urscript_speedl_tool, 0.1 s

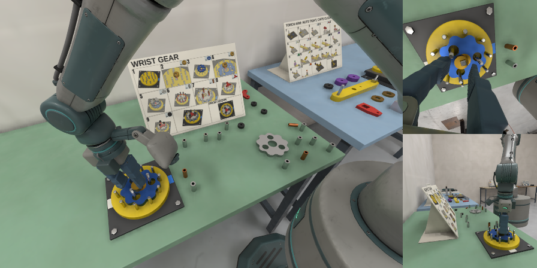R -186 425 265, 19 98 -1, 98 -19 -9, 40. Camera 499, -2 69 72, 100 4 0

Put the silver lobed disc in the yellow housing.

speedl(in_tool([0.063, 0.129, -0.068, -0.01, -0.03, 0.17]), a=5)
rq_move(141)
